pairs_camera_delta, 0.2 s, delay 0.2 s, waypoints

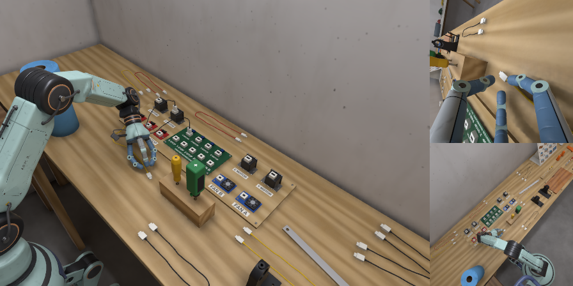R -249 75 1043, 32 94 -9, -29 19 94, 27, tips 0 -21 147, 18 11 146, -19 11 147. Base. Camera 1679, 4 -73 -69

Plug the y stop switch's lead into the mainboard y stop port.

position x=+2 y=+8 z=+4 rotation rx=-0.3 ry=+0.0 rz=+0.1 grip=+1 thumb thumb_x=+0 thumb_y=+0 thumb_z=+0 index index_x=+1 index_y=+1 index_z=+0 middle middle_x=+0 middle_y=+0 middle_z=+0 | base forward=+0 left=+0 turn_left=+0.0
